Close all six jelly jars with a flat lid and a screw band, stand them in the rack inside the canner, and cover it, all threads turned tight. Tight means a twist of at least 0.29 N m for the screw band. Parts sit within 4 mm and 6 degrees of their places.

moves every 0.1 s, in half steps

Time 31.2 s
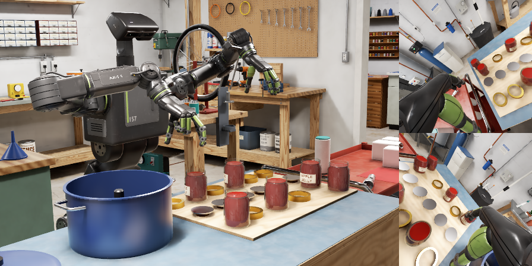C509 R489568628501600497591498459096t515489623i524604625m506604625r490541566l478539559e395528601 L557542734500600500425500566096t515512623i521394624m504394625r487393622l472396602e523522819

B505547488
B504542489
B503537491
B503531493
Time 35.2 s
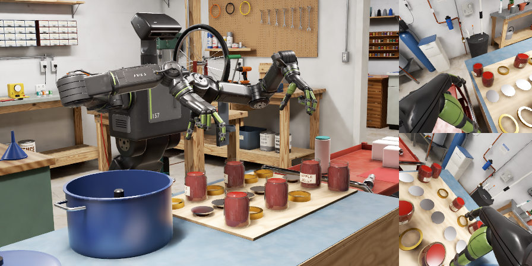C509 R502568641501600497590498456096t515489623i524604625m506604625r490541566l478539559e409528621 L587560723472592475425495566096t515512623i524395624m506394625r490460566l479461560e562556815

L476512389500514504500e539518401
L466502386504516498500e534502395
L458496387506518494500e528490394
L452490393507518489500e522476396
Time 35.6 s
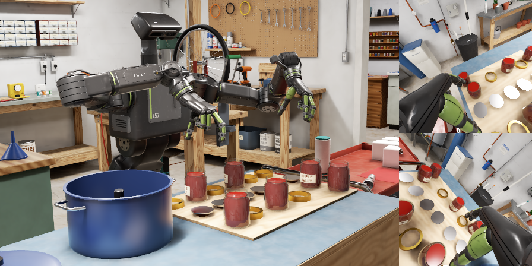C509 R502568641501600497590498456096t515489623i524604625m506604625r490541566l478539559e409528621 L580561698470594482434493575096t515512623i524395624m506394625r490460566l479461560e570557792

L450484399509516485500e515466403
L449480410509514481500e509454405
L450476421510514477500e502454414
L455478435510512477500e496454424
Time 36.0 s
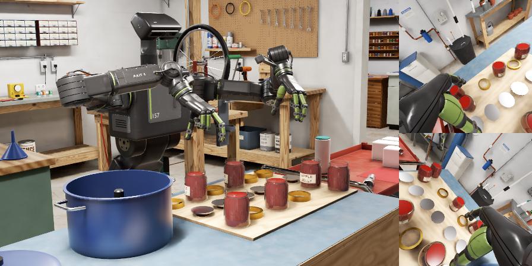C509 R502568641501600497590498456096t515489623i524604625m506604625r490541566l478539559e409528621 L570557679483598493443496582096t515512623i524395624m506394625r490460566l479461560e572548771

L462478445507508479500e493454436
L469482456507506481500e490458449
L474482468505506482500e491464461
L482486477503504486500e492470473
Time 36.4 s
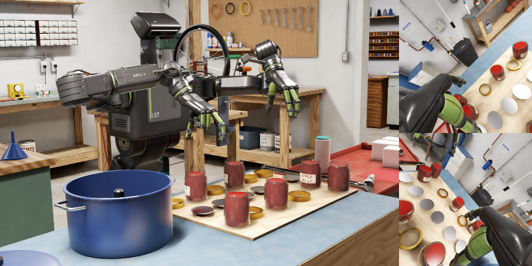C509 R502568641501600497590497456096t515489623i524604625m506604625r490541566l478539559e409527621 L564553670497600499446499584096t515512623i524395624m506394625r490460566l479461560e571538759

L489492487503502492500
L494492494502500496500
hold
hold
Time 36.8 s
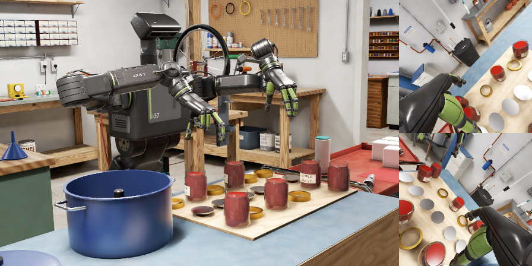C509 R502568641501600497590498456096t515489623i524604625m506604625r490541566l478539559e409528621 L563553668500600500446500584096t515512623i524395624m506394625r490460566l479461560e570535756

hold
hold
L498498504
L498496506
hold
